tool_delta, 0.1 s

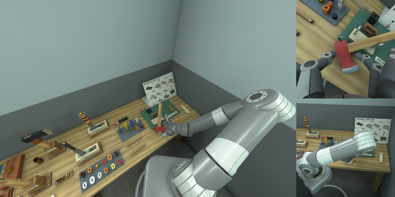R 128 848 417, -46 78 42, 44 -20 87, 59, tips 0 -42 176, 30 124 157, 0 40 178, -30 124 157. Base. Camera 917, 0 73 68, 100 0 0

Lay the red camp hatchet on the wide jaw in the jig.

R497498505499499500500t500500500m500500500r500500500 B500500500
